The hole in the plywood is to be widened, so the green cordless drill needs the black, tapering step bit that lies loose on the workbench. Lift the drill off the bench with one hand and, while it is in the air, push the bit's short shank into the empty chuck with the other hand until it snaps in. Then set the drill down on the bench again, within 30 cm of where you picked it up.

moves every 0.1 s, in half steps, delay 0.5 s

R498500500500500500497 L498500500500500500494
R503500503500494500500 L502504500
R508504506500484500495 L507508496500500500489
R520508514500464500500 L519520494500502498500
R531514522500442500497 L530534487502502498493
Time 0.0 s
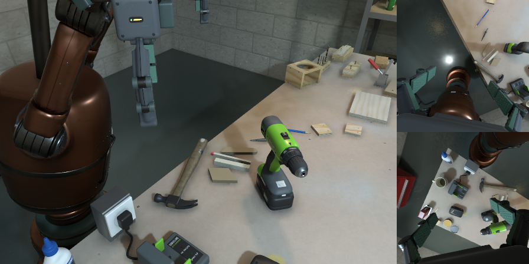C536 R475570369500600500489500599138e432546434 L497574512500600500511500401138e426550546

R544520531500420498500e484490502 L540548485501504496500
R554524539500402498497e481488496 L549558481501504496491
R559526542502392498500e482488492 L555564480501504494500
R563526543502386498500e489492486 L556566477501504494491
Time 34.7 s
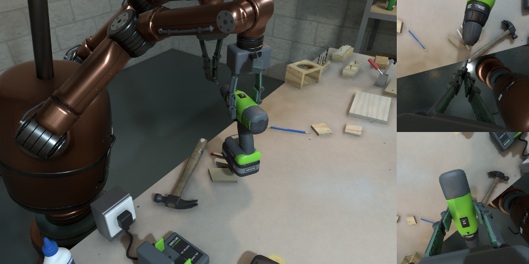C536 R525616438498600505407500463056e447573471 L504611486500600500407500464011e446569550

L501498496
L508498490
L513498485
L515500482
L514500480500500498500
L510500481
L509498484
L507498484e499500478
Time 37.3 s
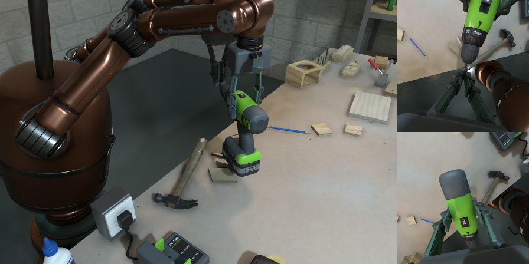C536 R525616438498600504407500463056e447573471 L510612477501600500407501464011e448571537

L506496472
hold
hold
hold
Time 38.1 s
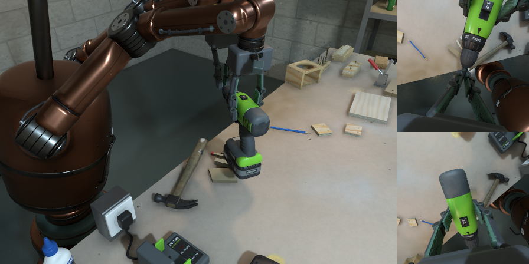C536 R526616436499600504406500465057e448573470 L513612472499600503407500464011e448574526

R492488518 L487496517493500497500e494482548
L486496520
L488496519
hold
L492498510
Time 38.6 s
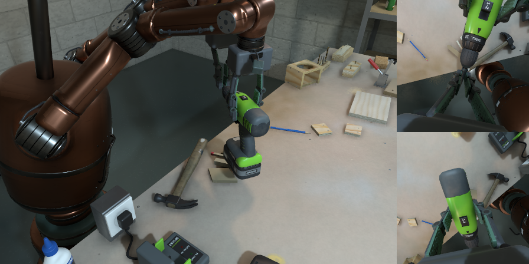C536 R526616436499600504406500465056e448573470 L513612472500600502407501464011e449574527

hold
hold
hold
hold
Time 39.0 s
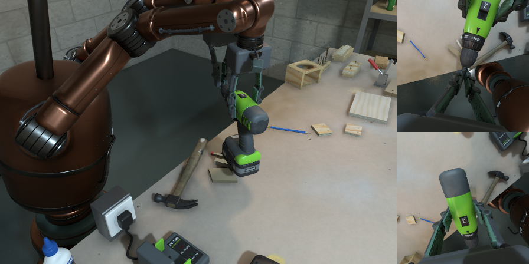C536 R525615439498600505407500463056e447573471 L511612475501600499407501464011e448572534

L495498505502500502534
L497498505
L498498498
L499496494
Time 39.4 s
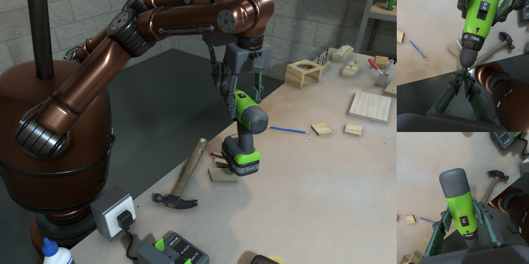C536 R525616439498600505407500463056e447573471 L511612475501600499407501464011e448571536

L499492496
L498484498500500500515
R501490496 L494472508
R510492492 L488460519500500498507
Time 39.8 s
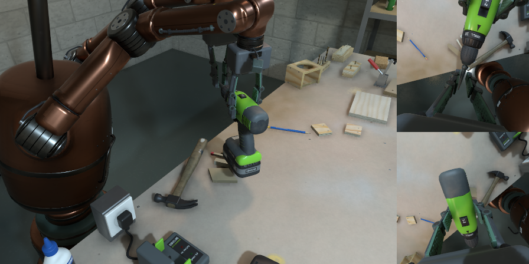C536 R525616438498600505407500464056e447573471 L511612476501600499407501464023e448571535

R528496479 L480452539
R544498468 L474450557500500498506
R561502453 L468456575500500500500e477470571
R574506445 L465462582
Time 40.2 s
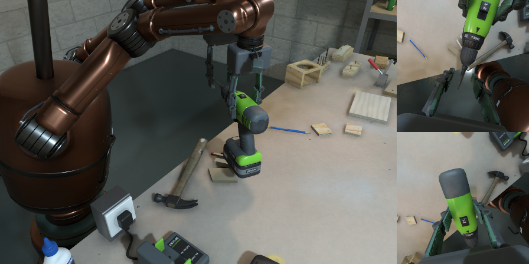C536 R525616438498600505407500464056e447573471 L511611475500600499407500463051e448572533

R581510441 L465472573
R580514443 L472478558
R565524453 L480486537
R549532464 L488490521
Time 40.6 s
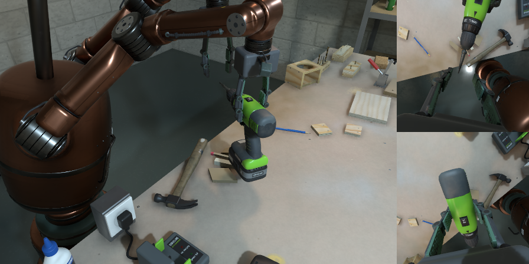C536 R531617435497600504407499464056e451574466 L508603482502600499407501464060e446569538

R528538479e521520467
R514536491
R502530498
R496520501
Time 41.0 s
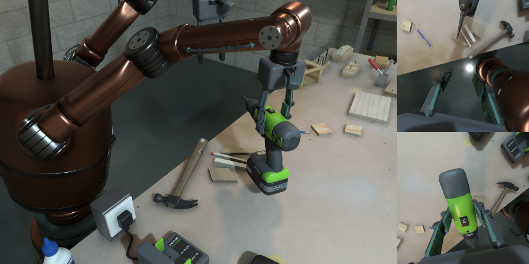C536 R545620424497600504407499464056e463579450 L504599494502600499407501464060e442565551

R496512501
R496504501
R497500503
R497502503
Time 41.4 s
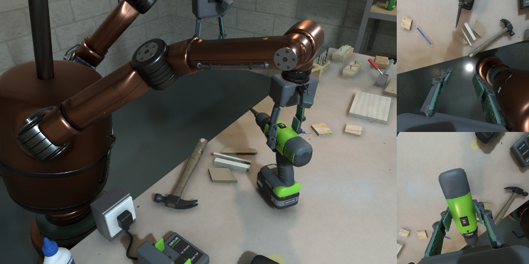C536 R550629420498600505407500464056e468584442 L503598495501600499407501464060e442565553

hold
hold
hold
hold
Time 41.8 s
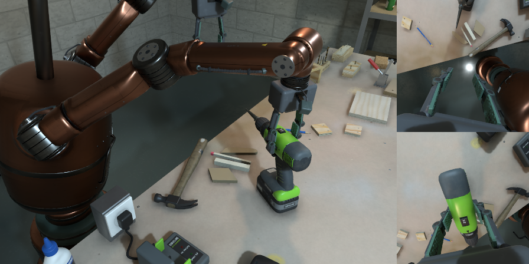C536 R550632420498600505407500464056e468585444 L503598495501600499407501464060e442565553

R498510502500500500540
R497508503500500500540
R497506503500500500540
R498496500500500500539
R498482500
R496468501
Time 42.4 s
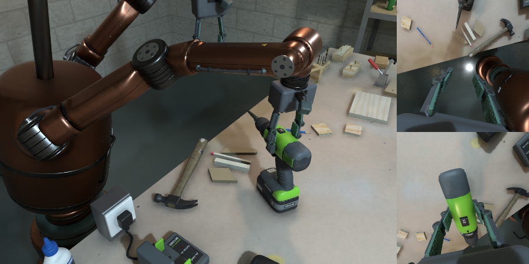C536 R550632420498600505407500464056e468585444 L503598495501600499407501464060e442565553

R495446505
R491428506
R474412502
R456408496
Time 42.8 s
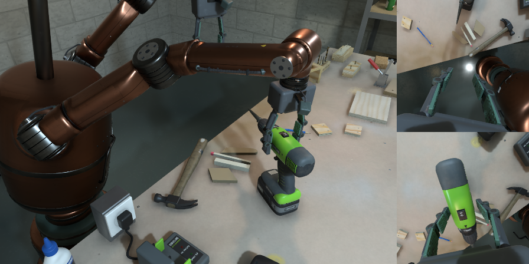C536 R550632421498600505407500463082e468585445 L503598495501600499407501464060e442565553

R451420492
R458440495
R474468495
hold
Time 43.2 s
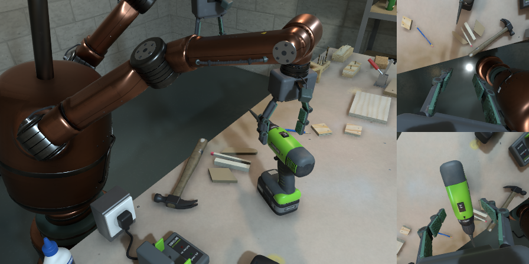C536 R549623421498600505407500463100e467583442 L503598495501600499407501464060e442565553

hold
hold
hold
hold
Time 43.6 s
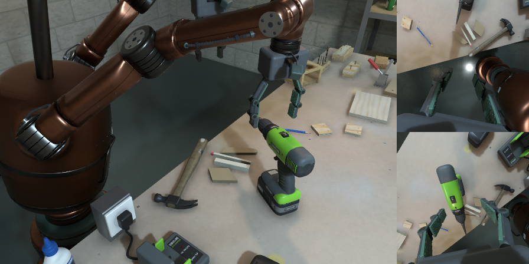C536 R542610421499600505407501463100e463576442 L503598495501600499407501464060e442565553

hold
hold
R502500500
hold
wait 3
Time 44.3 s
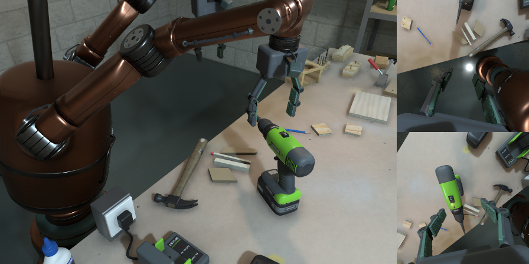C536 R541610420498600505407500463100e462575442 L503598495501600499407501464060e442565553

hold
hold
hold
hold
